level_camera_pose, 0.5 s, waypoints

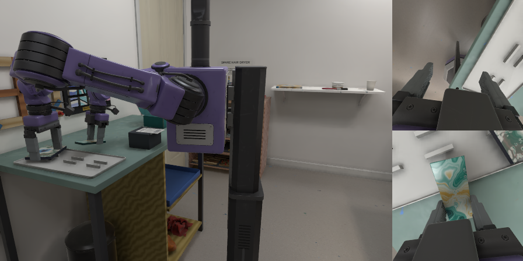R -444 325 1069, -15 98 -11, -87 -8 49, 49. L -481 272 776, 0 100 1, 14 -1 99, 94. Base. Camera 383, 0 26 97, 100 0 0
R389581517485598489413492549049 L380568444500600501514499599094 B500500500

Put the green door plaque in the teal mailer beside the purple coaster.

R413574563489599495444497583040 L379568444
